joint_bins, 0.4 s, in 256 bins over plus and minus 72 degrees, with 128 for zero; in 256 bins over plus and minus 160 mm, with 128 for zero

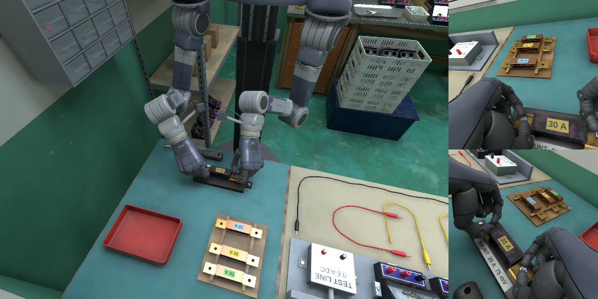R joints 27 24 -37 101 44 -86 -4, 461 -60 36, -20 31 -93, 84 54 0, 0, tips 18 35 106, 19 56 108, 7 44 67, -9 40 59, -21 40 54. L joints -24 12 -11 111 -24 -89 68, 462 38 37, 20 -31 -93, -84 -54 0, 0, tips 18 -35 106, 19 -56 108, 6 -44 67, -10 -40 60, -21 -40 54. Torso joints 521. Base. Camera 847 106 633, -62 -17 -77, -25 97 0

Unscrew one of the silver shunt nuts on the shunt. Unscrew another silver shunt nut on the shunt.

128 128 128 128 129 128 127 0 128 124 130 128 131 130 128 128 126 128 128 127 128 129 127 128 128 128 128 127 127 130 0 127 130 129 127 127 129 128 127 125 127 127 125 128 127 127 128 128 128 128
